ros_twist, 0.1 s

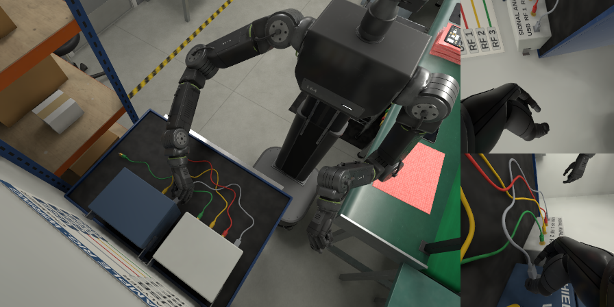R 583 -254 58, 71 0 -70, 12 99 12, 17, tips 12 18 104, 13 60 105, 6 37 62, -8 34 56, -18 32 50. L 466 208 135, 35 74 -57, -91 42 0, 13, tips 13 -21 104, 12 -57 106, 5 -36 62, -8 -33 56, -18 -33 49. Base. Camera 714 20 958, -37 -23 -90, -57 82 3

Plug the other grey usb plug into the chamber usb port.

right_twist: {linear: {x: -0.011, y: -0.010, z: 0.000}, angular: {x: -0.23, y: -0.02, z: 0.27}}
right_gripper: {position: 0.017}
right_thumb: {thumb_x: 0.000, thumb_y: 0.000, thumb_z: 0.000}
right_index: {index_x: 0.000, index_y: 0.000, index_z: 0.000}
right_middle: {middle_x: 0.000, middle_y: 0.000, middle_z: 0.000}
right_ring: {ring_x: 0.000, ring_y: 0.000, ring_z: 0.000}
right_little: {little_x: 0.000, little_y: 0.000, little_z: 0.000}
left_twist: {linear: {x: 0.000, y: 0.000, z: 0.000}, angular: {x: 0.00, y: 0.00, z: 0.00}}
left_gripper: {position: 0.013}
left_thumb: {thumb_x: 0.000, thumb_y: 0.000, thumb_z: 0.000}
left_index: {index_x: 0.000, index_y: 0.000, index_z: 0.000}
left_middle: {middle_x: 0.000, middle_y: 0.000, middle_z: 0.000}
left_ring: {ring_x: 0.000, ring_y: 0.000, ring_z: 0.000}
left_little: {little_x: 0.000, little_y: 0.000, little_z: 0.000}
cmd_vel: {linear: {x: 0.000, y: 0.000}, angular: {z: 0.00}}
